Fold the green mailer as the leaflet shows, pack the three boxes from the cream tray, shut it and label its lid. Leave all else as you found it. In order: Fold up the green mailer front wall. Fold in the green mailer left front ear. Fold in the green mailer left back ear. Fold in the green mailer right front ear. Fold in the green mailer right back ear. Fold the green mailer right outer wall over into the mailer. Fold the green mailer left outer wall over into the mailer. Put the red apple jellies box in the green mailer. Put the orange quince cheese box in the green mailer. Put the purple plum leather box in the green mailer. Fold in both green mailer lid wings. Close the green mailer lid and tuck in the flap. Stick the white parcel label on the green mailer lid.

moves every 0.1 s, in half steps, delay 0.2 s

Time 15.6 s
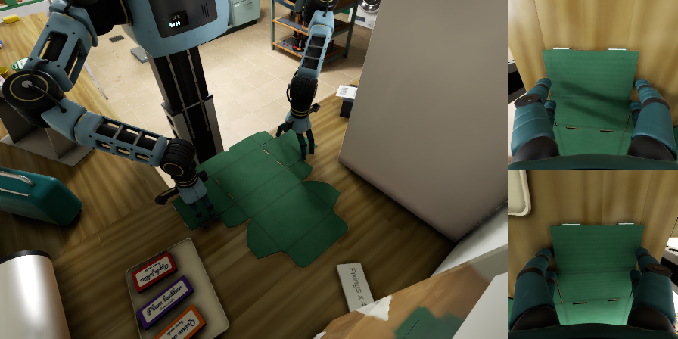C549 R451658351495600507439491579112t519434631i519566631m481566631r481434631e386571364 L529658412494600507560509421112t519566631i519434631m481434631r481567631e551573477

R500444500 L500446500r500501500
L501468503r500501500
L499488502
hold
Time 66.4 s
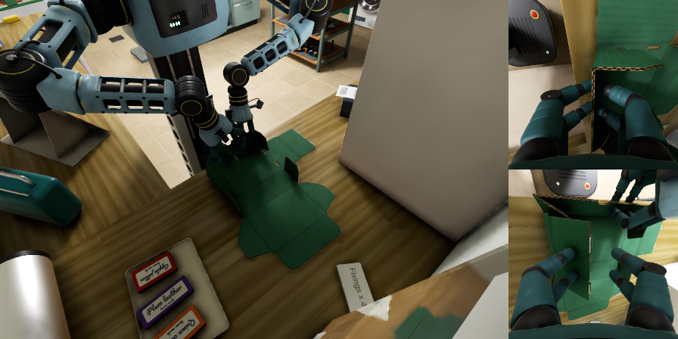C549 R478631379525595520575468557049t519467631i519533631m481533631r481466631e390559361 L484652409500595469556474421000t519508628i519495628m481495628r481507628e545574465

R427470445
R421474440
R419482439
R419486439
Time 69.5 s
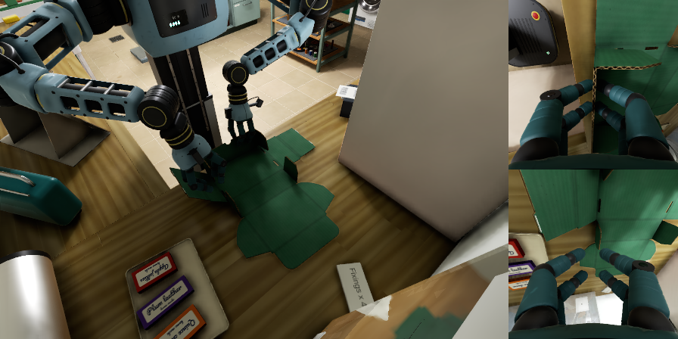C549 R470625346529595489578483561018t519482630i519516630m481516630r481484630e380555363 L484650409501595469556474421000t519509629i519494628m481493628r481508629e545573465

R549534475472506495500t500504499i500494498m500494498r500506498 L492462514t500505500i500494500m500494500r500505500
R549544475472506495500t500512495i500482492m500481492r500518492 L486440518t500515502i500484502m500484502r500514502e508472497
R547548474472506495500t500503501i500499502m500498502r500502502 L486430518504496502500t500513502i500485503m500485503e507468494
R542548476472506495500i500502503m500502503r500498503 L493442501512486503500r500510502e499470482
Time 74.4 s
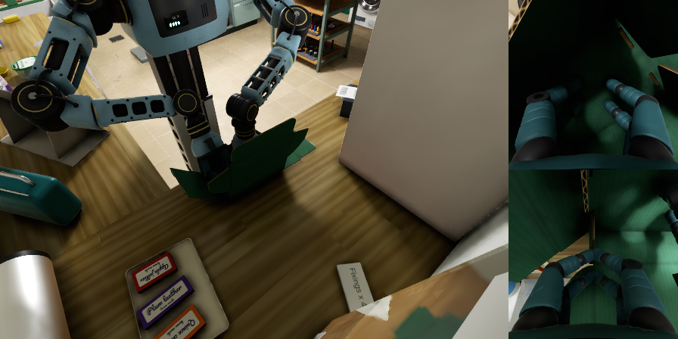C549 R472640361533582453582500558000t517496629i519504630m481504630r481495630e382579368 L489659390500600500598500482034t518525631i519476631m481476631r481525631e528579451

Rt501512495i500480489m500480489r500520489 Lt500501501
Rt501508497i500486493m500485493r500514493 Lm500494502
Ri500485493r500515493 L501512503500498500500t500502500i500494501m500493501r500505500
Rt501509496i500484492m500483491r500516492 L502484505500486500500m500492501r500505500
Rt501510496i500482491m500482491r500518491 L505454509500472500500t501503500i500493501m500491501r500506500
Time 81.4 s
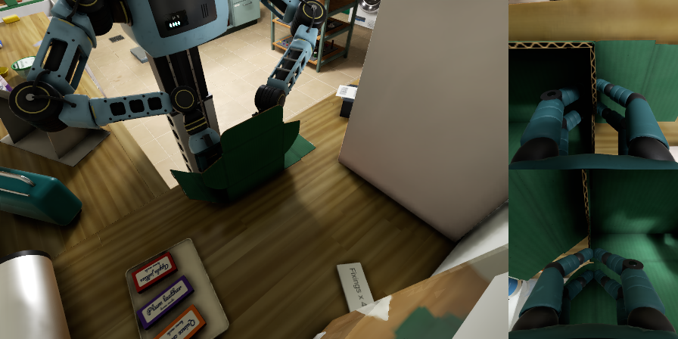C549 R470638363533582454582499558000t519492631i519508631m481508631r481492631e380579369 L508659399500600500583500556000t519508629i519495628m481494628r481507629e541580464

R431470483546492504500t500494500i500506500m500506500r500494500 L499490502
R422472479549492502500t500495500i500506500m500505500r500494500 L499488502
R413472475550492503500t500495500i500505500m500505500r500495500
R405474472550494503500t500495500i500505500m500506500r500494500
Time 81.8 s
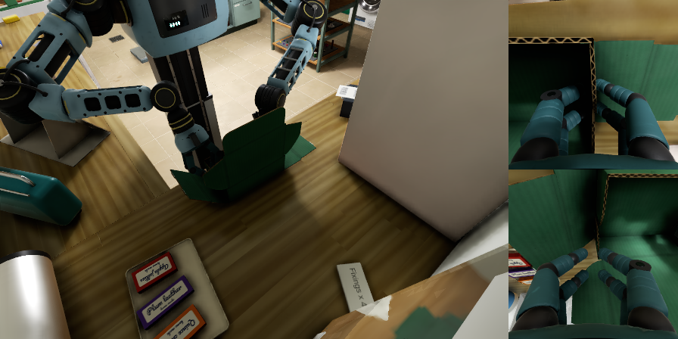C549 R463633362533590472580489559015t519484631i519515631m481516631r481485631e370571369 L508658399500600500583500556000t519508629i519495628m481494629r481507629e541580464

R398478469550494503500t500496500i500504500
R400482470549494502500 L500498504
R427486479537494500500
R459492490
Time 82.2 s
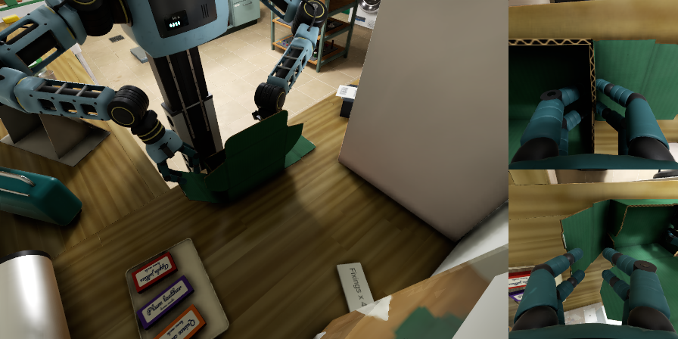C549 R448629359531595499578475557027t519478631i519521631m481522631r481478631e357560374 L508657399500600500583500556000t519508629i519495628m481494629r481507629e541579464

hold
R497498501
hold
hold
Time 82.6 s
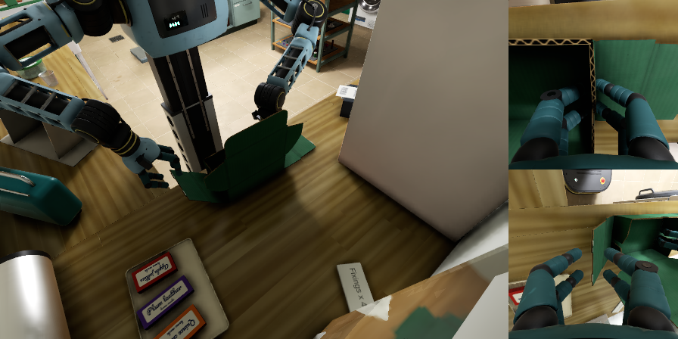C549 R438628356532594515577465554029t519477631i519523631m481523631r481477631e353557377 L508657399500600500583500556000t519508629i519495628m481494629r481507629e542579464

hold
hold
hold
R500498504
L498498504
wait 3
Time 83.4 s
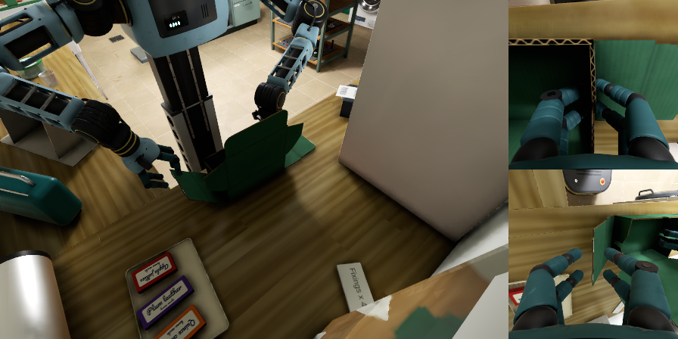C549 R438627356531594516577465554029t519477631i519523631m481523631r481477631e353557377 L508657399500600500583500556000t519508629i519495628m481494629r481507629e542579464

R477522482506498500500
R459548464513496501500
R457570463
R475576477t500499500i500501500m500501500r500499500
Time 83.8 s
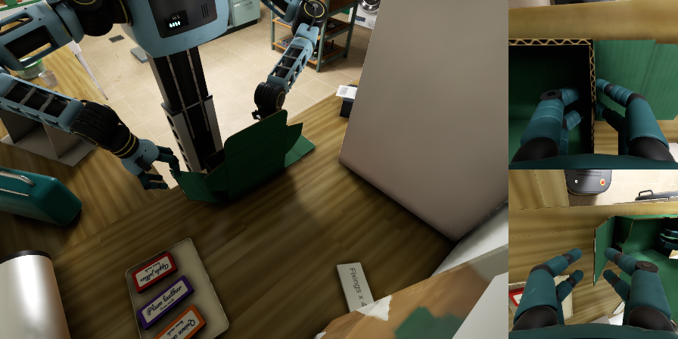C549 R437629355531593517576465554029t519477631i519523631m481523631r481477631e353557377 L508657399500600500583500556000t519508629i519495628m481494629r481507629e542579464

R498556499501500503500 Lt499491496m500518489
R517526516496500505500t500498500i500502500m500502500r500498500
R536492530495500507500
R546470536493500508500t500497500i500503500m500503500r500497500
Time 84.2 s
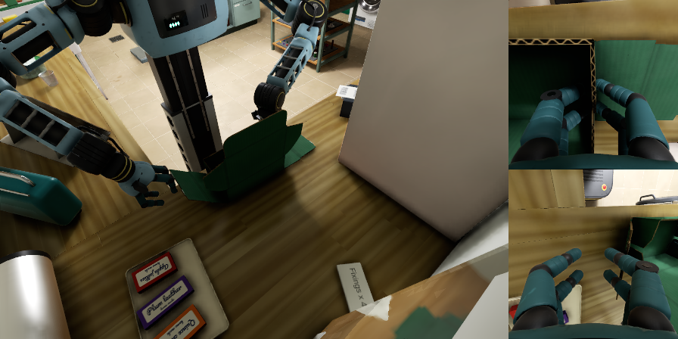C549 R433639351531593522576462553031t519476631i519523631m481524631r481476631e355560376 L508657399500600500583500556000t519508629i519495628m481494628r481507629e542579464

R553460541493500508500t500498500i500503500
R554460541492500510500t500497500i500505500m500503500r500497500
R556464542494500510500i500505500
R558470543494500509500t500497500i500506500m500503500r500497500e545514475
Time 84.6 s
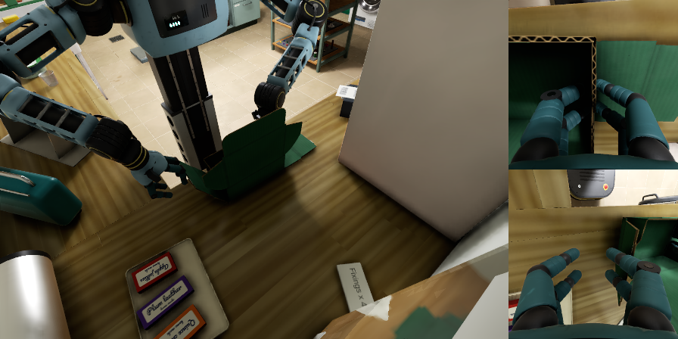C549 R439637355527594519577467554035t519474631i519525631m481526632r481474631e357562374 L508657399500600500583500556000t519509629i519495628m481494628r481507629e542579465

R561480546494500509500i500505500e550514473
R562488549495500507500t500497500i500506500m500504500r500496500
R562496549495500507500
R560502548495500507500t500496500i500506500m500504500r500496500
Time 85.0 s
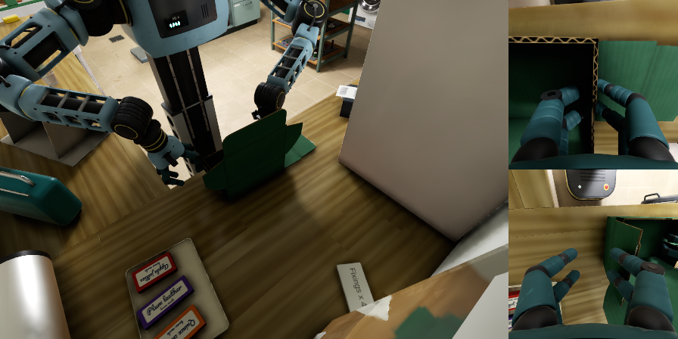C549 R449632363521597515579474556044t519470631i519531631m481529632r481471631e363564371 L508657399500600500583500556000t518509629i519495628m481494628r481507629e542579464

R558512549496500505500r500497500
R551524549495500502500t500497500i500505500m500504500r500496500
R543540543494500500500t500498500
R532554539493500497500r500499500
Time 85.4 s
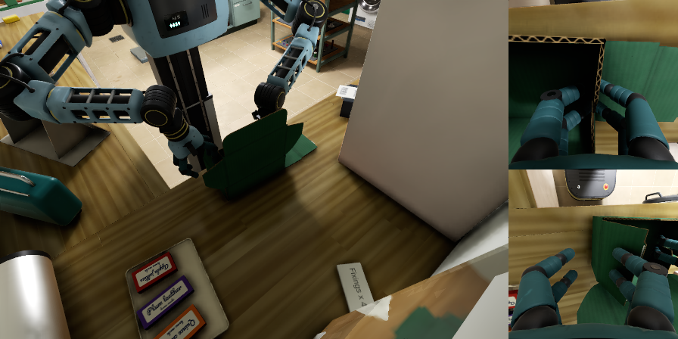C549 R459633370518598513580478556051t519467631i519534631m481532631r481467631e372568367 L508657399500600500583500556000t518509629i519495628m481494628r481507629e542579464

R521564532491500494500
R511570526487500495500i500502500m500500499
R501574520480500501500t500505500i500492500m500492499r500507499
R494572515476502505500t500512498i500481497m500481496r500517496
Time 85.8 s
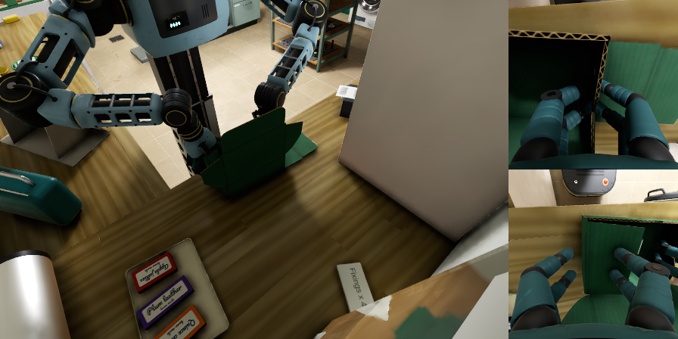C549 R465641375519598509579479557056t519465631i519537631m481534631r481465631e379573367 L508657399500600500583500556000t518509629i519495628m481494628r481507629e542579465

R492560510477502510500t500521494i500467491m500468490r500531490
R489548506480502511500t500517495m500474491r500526492
R492532503485502509500t500495502i500504502m500510503r500495502
R492524503490502509500t500491505i500511505r500493504 Lt500491496i500514493r500481489
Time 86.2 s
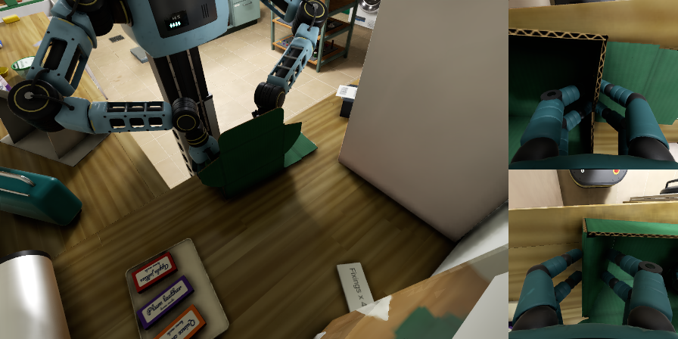C549 R464652377516599497581488558021t519481628i519518628m481514627r481480628e381578368 L508657399500600500583500556000t518509629i519495628m481494628r481507629e542579464

R492522499t500491505i500511505m500518506r500492504
R493508497496500505500t500498501i500504502m500505502r500497502
R493502497497500503500t500508497i500488497m500487497r500511497
R494500500497500503500t500517494i500474491m500473490r500524491
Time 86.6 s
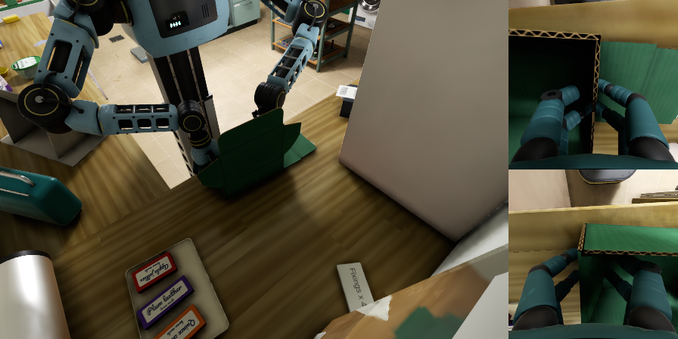C549 R463656377512599492581495558038t519473632i519528632m481527632r481473632e384580368 L508657399500600500583500556000t519509629i519495628m481494628r481507629e542579464

R496498500t500523490i500462482m500463482r500535483
R496496500t500520491i500464480m500467481r500535481
R496496498499500502500t500522488i500463476m500466477r500539475
R496496498499500502500t500515493i500474484m500475483r500532479
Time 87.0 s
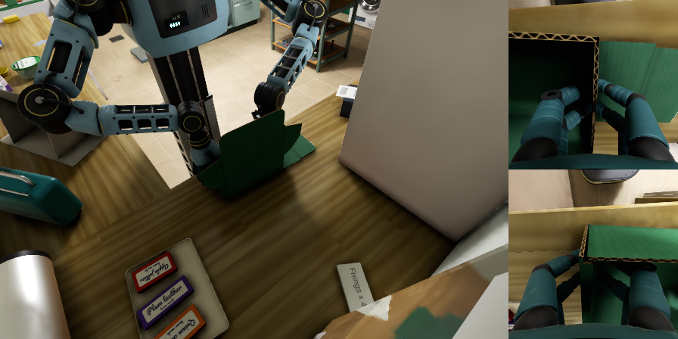C549 R462656376510599491582497558011t519486627i519514628m481510627r481484628e384581368 L508657399500600500583500556000t519509629i519495628m481494628r481507629e542579464

R496496500
R496496500497500501500
Ri500474483
R497496501
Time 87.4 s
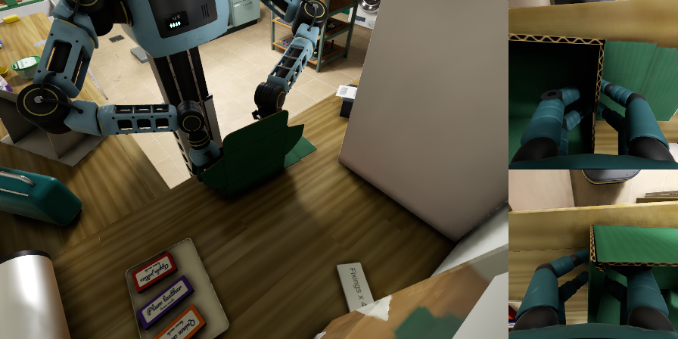C549 R461656376510599490582498557003t519490626i519509626m481507626r481488627e384580368 L508657399500600500583500556000t519509629i519495628m481494628r481507629e542579464

R497496501499498502500
R496496500
R497498501499500502500
R497498501
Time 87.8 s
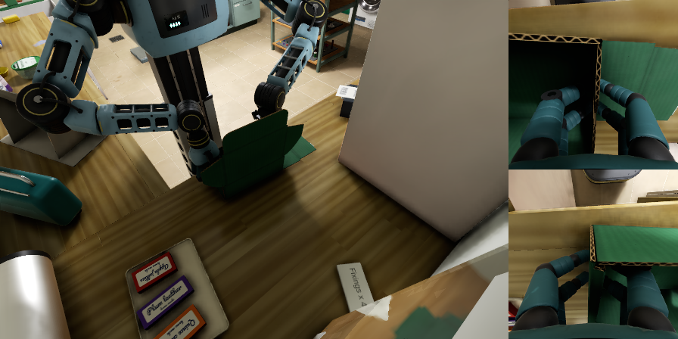C549 R461656375509599489582499557003t519490626i519509627m481507626r481488627e384580368 L508657399500600500583500556000t519509629i519495628m481494628r481507629e542579464

hold
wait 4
Lt500495498i500507497m500510495r500490495
Lt499500500i500501500m500501500r500501500
Lt500502500i500498500m500498500r500502500
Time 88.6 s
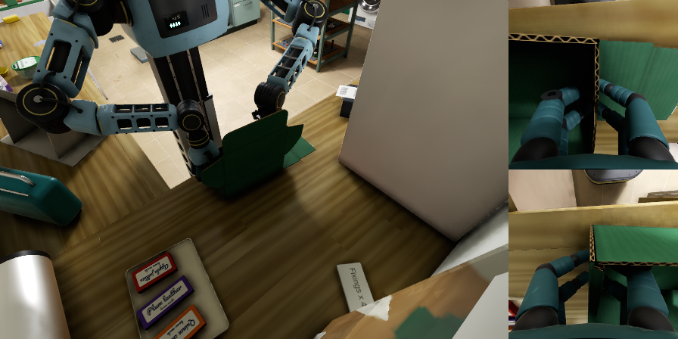C549 R461655375508599489582500557003t519490626i519509627m481507626r481488627e384580368 L508657399500600500583500556000t519509629i519495628m481494628r481507629e542579464

Lt500504500i500496500m500496500r500504500
Lt500508500i500490500m500491500r500508500
Lt500509501i500488501m500489501r500510501
Lt500506501i500490502m500491502r500508502
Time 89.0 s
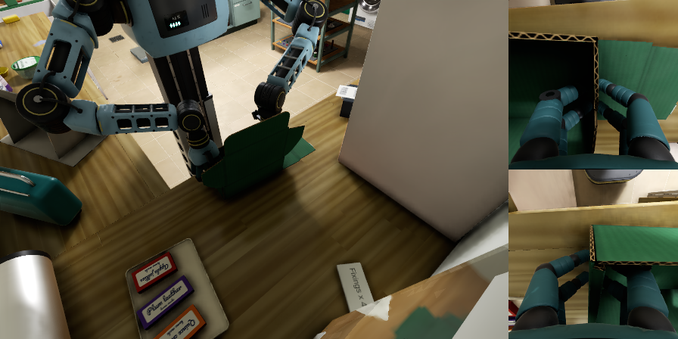C549 R461655375508599489582500557003t519490626i519509627m481507626r481488627e384580368 L508657399500600500583500556005t519512629i519492629m481490629r481511629e542579464

Rt500515492i500475484r500531478 Lt500503501
Li500497501
hold
Lr500501500
Lm500499500
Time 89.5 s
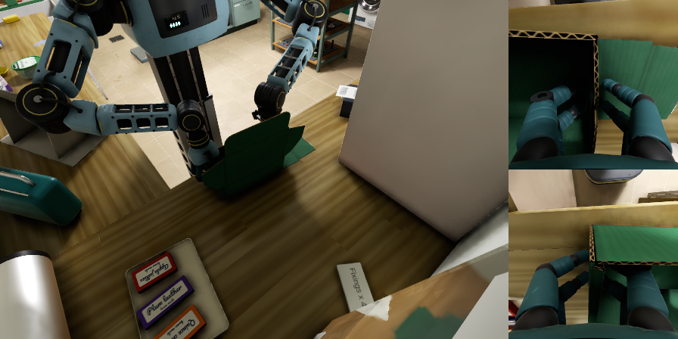C549 R461655375508599489582500557003t519490626i519509627m481507626r481488627e384580368 L508657399500600500583500556024t519520631i519480631m481480631r481520631e542579464

R499502502 L501494503
R499504502 L501486503
R498506504 L501468503t500501500
R500508504 L499448502
R500508504 L499426502
R499506502 L499408502
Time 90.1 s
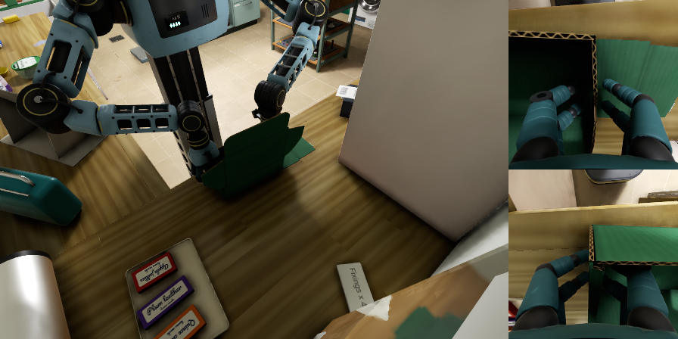C549 R461656375508599489582500557003t519490626i519509627m481507626r481488627e384580368 L508655399500600500583500556024t519520631i519480631m481480631r481520631e542579465

L491410494496500505500t500498499i500504499m500504499r500496499
R499500502 L478428480490500513500t500489496i500517494m500517494r500483494
L459452462484500524500t500496501i500504501m500504501r500496501
L445466445481498531500
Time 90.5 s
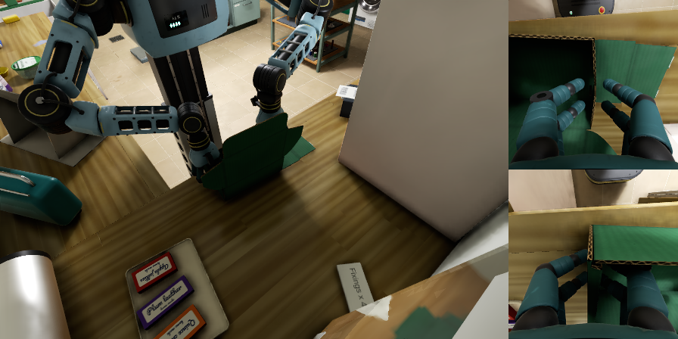C549 R461657375508599489582499557003t519490626i519509627m481507626r481488627e384581369 L508642399499600499583501556024t519520630i519481631m481480631r481520631e545573465

L432474434478498534500t500500502i500497503m500498503r500502503
Ri500475485m500475483r500532477 L425480429478498534500t500497499i500504499m500504499r500496499
L419486424476498533500t500488495i500518492m500518492r500482492e468520472
L413492422475498535500t500496499i500507498m500506498r500493498e462524467
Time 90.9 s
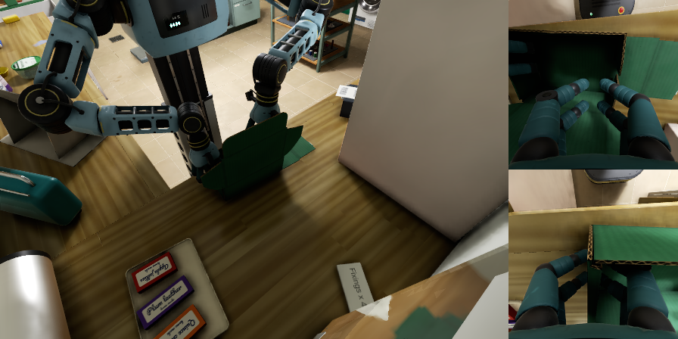C549 R461657375508599489582499557003t519490626i519509627m481507626r481488627e384581369 L500635391485598490581518555014t519516631i519486631m481486631r481514631e544574464

L406500419475498535500t500491497i500514494m500514494r500486494
L402508417476498533500t500502502i500498502m500499501r500501501
L405514420475498531500t500502501m500500501r500501501
L414518431475500531500t500500502i500498503m500499502r500501502
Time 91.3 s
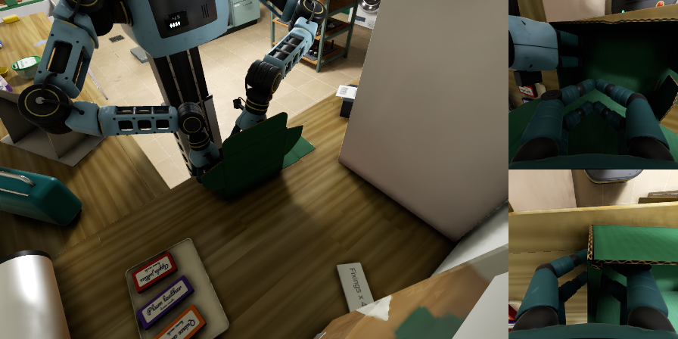C549 R461657375508599489582499557003t519490626i519509627m481507626r481488627e384581369 L488633379469593479576537553000t519509629i519495628m481493628r481506629e538577459

L436524450479500524500t500498501i500500502m500501502r500499502
L464534472487500516500t500497501i500502501m500502501r500498501
L487538490t500496500m500504500r500497500
L497536501t500495498i500507497m500507497r500493497
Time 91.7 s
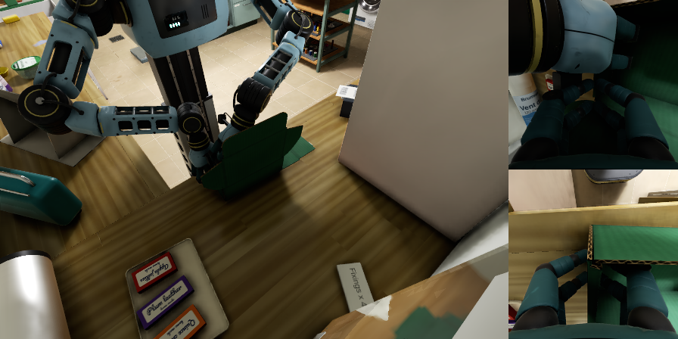C549 R461657375508599489582499557003t519490626i519509627m481507626r481488627e384581369 L472635366453583468568556547000t519510631i519494630m481492630r481508630e528583453

L502530505t500483491i500524485m500525485r500475485
L502528505t500486492i500524486m500524486r500476486
L502528505t500492496i500518490m500517491r500483491
L502530505t500497499i500513494m500511495r500491496
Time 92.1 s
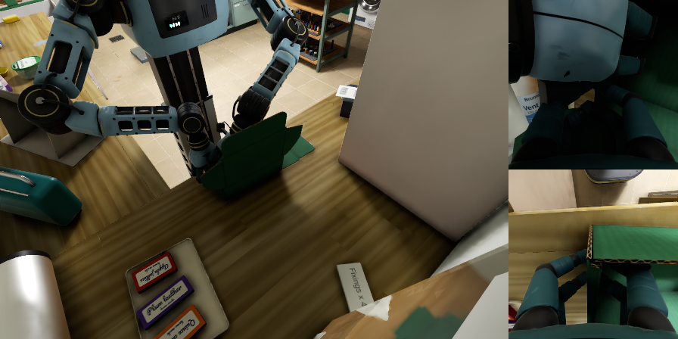C549 R460658375508599489582499557003t519490626i519509627m481507626r481488627e384581369 L469640364449579465565562545000t519505630i519494631m481494631r481506631e525586454

L503532503t500500501i500511496m500509496r500495498
L501528503
hold
Lr500499501
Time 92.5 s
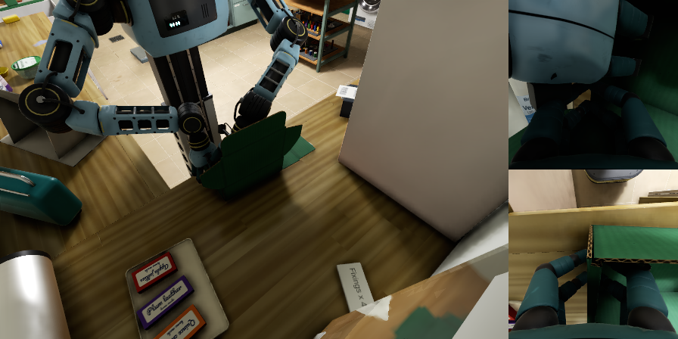C549 R460658375508599489582500557003t519490626i519509627m481507626r481488627e384581369 L470642364449578464564563545000t519500627i519491632m481491632r481501628e525587454

hold
hold
Rt500510495i500482490m500482490r500526483
Rt500505498i500489495m500489495r500519489
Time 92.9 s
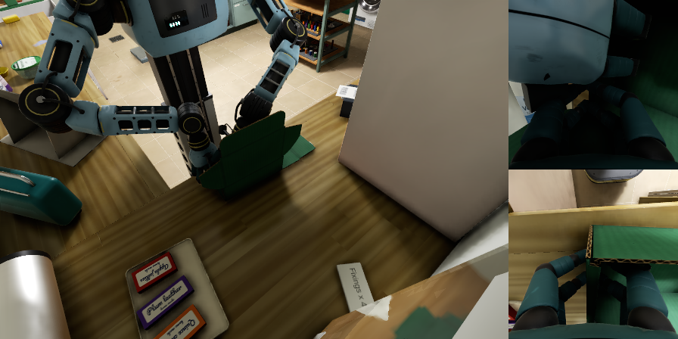C549 R460658375508599489582500557003t519490626i519509627m481507626r481488627e384581369 L470643364448578465564563544000t519497626i519489633m481489633r481498627e525588454

Rt500502499i500494497m500493497r500515492
Rt500500501i500497499m500496499r500512495
Rt500499501i500499500m500498500r500509496
Rt500498501i500501500m500500501r500508496
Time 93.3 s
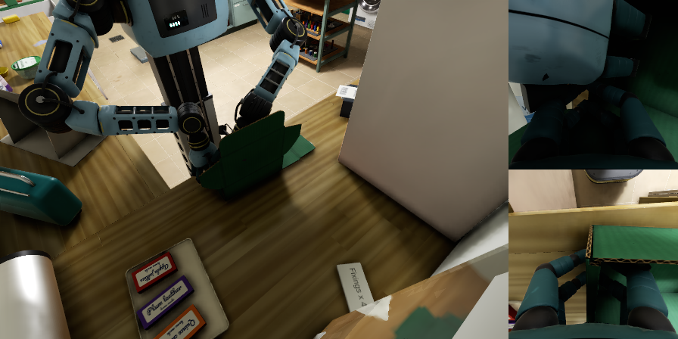C549 R460658375508599489582500557005t519489627i519510628m481508627r481488627e384581369 L470643364448578464564563544000t519497626i519489633m481489633r481498627e525588454

Ri500502500m500501500r500507496
Rt500497500i500498498m500498498r500503499
Rt500504500i500492497m500492497r500509498
Rt500504500i500492498m500493498r500508498
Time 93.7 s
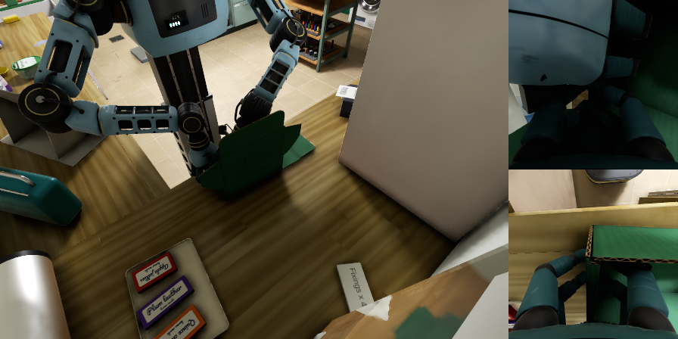C549 R460657375508599489582500557008t519487628i519512628m481509628r481487628e384581369 L470643364448578464564563544000t519498626i519489633m481489633r481498627e525588454

Ri500494499r500509498
Rt500511496i500483492m500483492r500521491 L501504507
Rt500520489i500470480m500471480r500534478 L506478517
Rt500522486i500467475m500467475r500537473 L514462529
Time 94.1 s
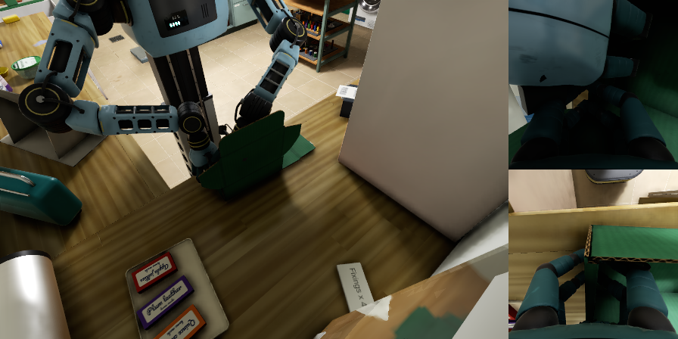C549 R461657376508599489582500557006t519488629i519510628m481508628r481486629e384581369 L470643364448578464564563544000t519498626i519489633m481489633r481498627e525588454

Ri500467475 L526452543498498499500i500515494m500514494r500497499
Rt500521487m500467474r500536474 L546456557497498501500t500497499i500514493m500515493r500494497
Rt500521488 L566468572496498505500i500515493m500516493r500492496
L581478582495498507500t500495498i500516492m500517492r500491495
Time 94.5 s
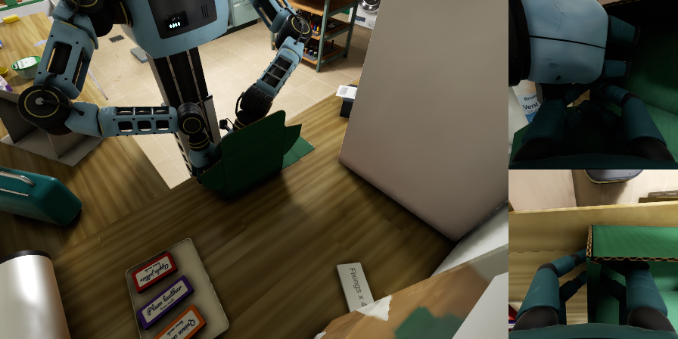C549 R461657375508599489582499557002t519490627i519509628m481507628r481488628e384581369 L472639367449579465564562545000t519503629i519492633m481491632r481502629e530586457

L593484590495498507500t500495498i500517491r500489495
L600488594497498507500t500496498i500515492m500515492r500491495
L604490596498498506500t500499500i500509495m500509496r500497499
R500500500501498498500 L605490599498498506500t500506501i500499498m500500498r500506501
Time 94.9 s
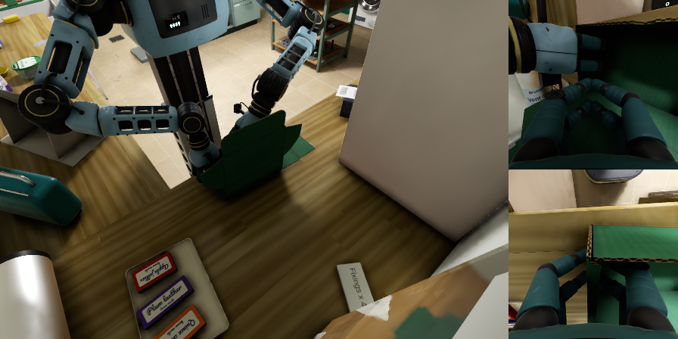C549 R461657375508599489582499557002t519490628i519509628m481507628r481488628e384581369 L484634379448576461562565544000t519503629i519493632m481492632r481502629e542586471

R501498498503498497500 L606492599496498505500t500508502i500497499m500497499r500508502
R500496496505496493500 L605496597495498507500i500497499r500507501
R500496494506496491500 L606502595494498509500t500503501m500498500
R501496492506496491500 L604510594494500510500i500499500r500502500
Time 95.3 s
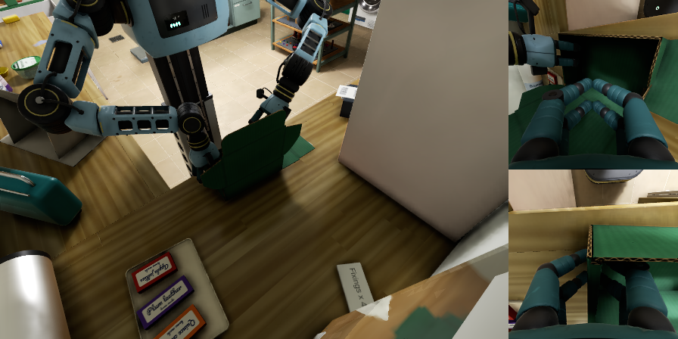C549 R461657375509599489582499558002t519490628i519509628m481507628r481488628e383581369 L501632394446574459559568544000t519508630i519491631m481491631r481507630e550583490

R502496490506496491500 L607518593493500512500
R504494491506496491500e491486496 L605526592491500511500
R504494491506496490500 L606532590491500511500t500499500i500501500m500501500r500499500
R503492488506496490500 L601538586491500511500
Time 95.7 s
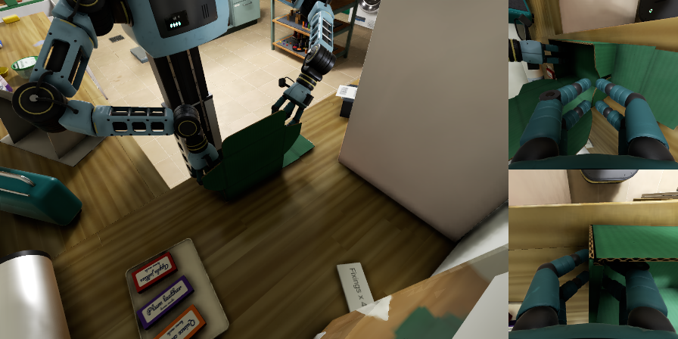C549 R461657374513599493580494559002t519490627i519509628m481507628r481489628e381580369 L518633409443569456555572542006t519511631i519489631m481489631r481511631e553579508

R501494487506496490500 L593542579490500513500
R501494487506496491500 L571550563491500511500
R502494486506496491500 L547558543493500508500
R503494488506498491500 L525572523
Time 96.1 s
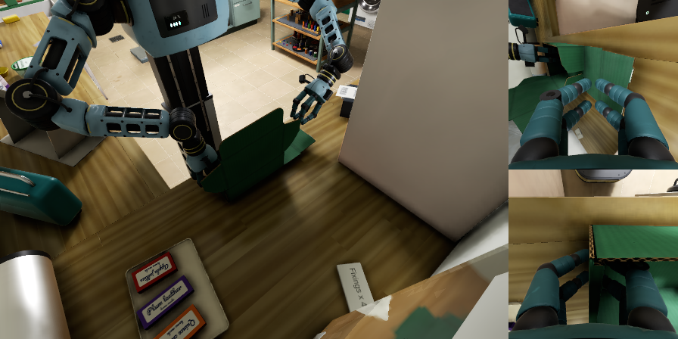C549 R462656372518598496578488561002t519490627i519509628m481507628r481489628e379577368 L533638421439564453550577539004t519510631i519490631m481490631r481510631e552577518

R502494490505498493500 L509584510
R500496494504498495500 L498572504
L495546502
hold
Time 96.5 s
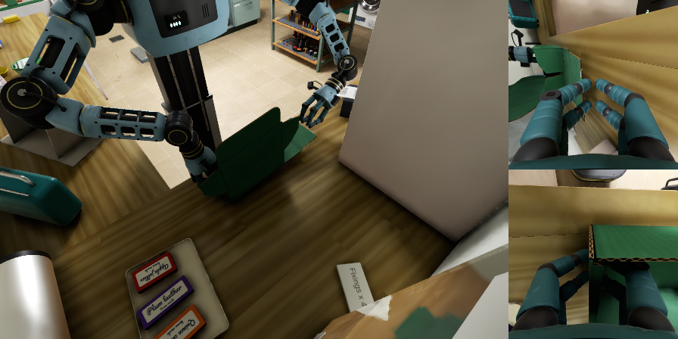C549 R463655370523597500577482562002t519490627i519509628m481507628r481488628e378576368 L541650428436558450546581535004t519510631i519490631m481490631r481510631e550582517

hold
hold
Rt500520489m500466473
hold
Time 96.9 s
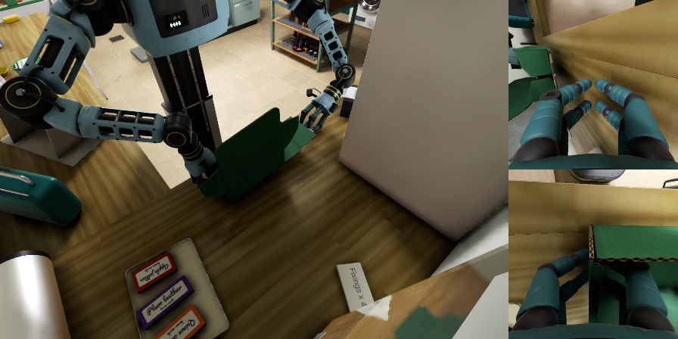C549 R463655369523597501576481562002t519490627i519509628m481507628r481488628e377576368 L541656428436559451547581536004t519510631i519490631m481490631r481510631e549585516

hold
L498500499
hold
L498498499
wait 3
L478496485
L462494472t500503500i500497500m500498500r500502500
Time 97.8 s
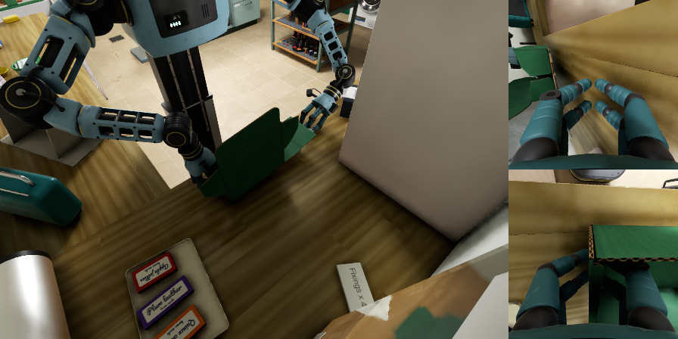C549 R463655369523597501576481562002t519490628i519509628m481507628r481488628e377576368 L541656428436559451547581536004t519510631i519490631m481490631r481510631e549585515

L460492471
R497500501497500501500 L473490482t500505500i500495500m500495500r500505500
R499502502496500505500 L484490491
R500502504493500508500 L491486496501500498500t500505500i500493500m500494500r500506500
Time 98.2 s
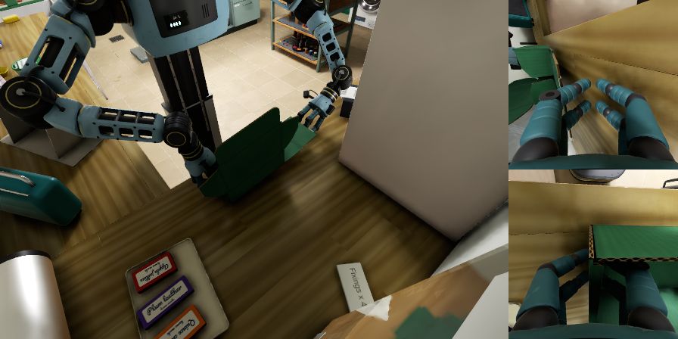C549 R463655369523597501576481562002t519490628i519509628m481507628r481488628e377576368 L537655424436559451547581536007t519512631i519489631m481489631r481511631e549585514

R502504505491500511500 L491480496504500495500i500494500m500496500r500504500
R504504506489500511500 L489472495505500493500t500505500i500492500m500495500r500505500
R505506504488500513500 L486464492506500491500i500493500r500504500
R505506504488500513500 L483460489506500490500t500505500i500491500m500495500r500505500
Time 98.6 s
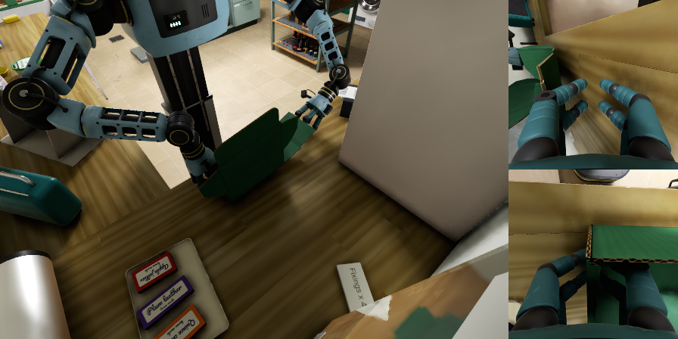C549 R463656370520598498577486563002t519490628i519508628m481507628r481488628e379577368 L535653423436560451547580536018t519517631i519483631m481483631r481517631e549584515

R504506506488500513500 L479460487509500489500m500496500r500504500
R504506506491500511500 L476460484510500487500t500505500i500492499m500494500r500506500
R502504505493500508500 L474460483512500487500r500504500
L473460481512500486500t500505500i500493499m500494500r500506500
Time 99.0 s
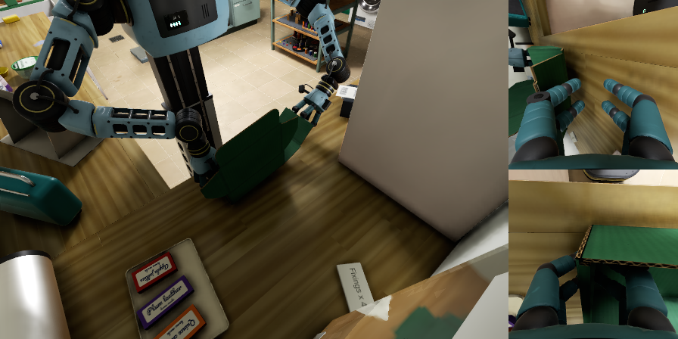C549 R464657370513599492577495563002t519489628i519508627m481506627r481488629e384579368 L533647421440565453552576539032t519522631i519475631m481479631r481522631e551581516

Rm500468474r500537472 L470462479512500486500m500496500r500504500
L467464476513500484500t500505500i500494500m500495500r500505500
L460466471514500482500t500503500i500496500
L455468467514500482500t500504500i500496500m500496500r500504500
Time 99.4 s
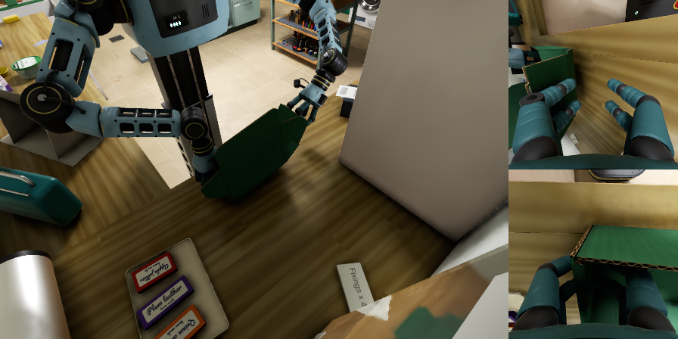C549 R464657370509599489578499563002t519489628i519508627m481506627r481487629e386580368 L529641418445572458557569544044t519528631i519468630m481473631r481527631e553577514

L449470462515500480500
L442474457515500480500t500503500i500498501m500497500r500503500
L438480456515500480500e503502424
Ri500469477 L436486457515500480500t500502500i500498501m500497500r500502500
